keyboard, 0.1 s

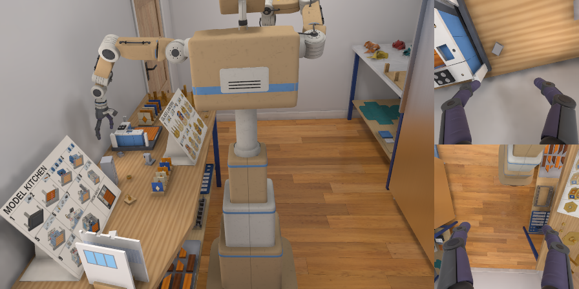R 236 560 1833, 0 100 0, -100 0 7, 126, tips 0 -74 146, 0 74 147. L -639 796 1635, -11 99 6, -30 3 -95, 98, tips 0 58 146, 0 -56 147. Base. Camera 959, -3 49 87, 100 7 0

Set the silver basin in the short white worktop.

L> d4 f4 i2 e2 j3 x14 thumb 0 -2 0 index 0 4 0
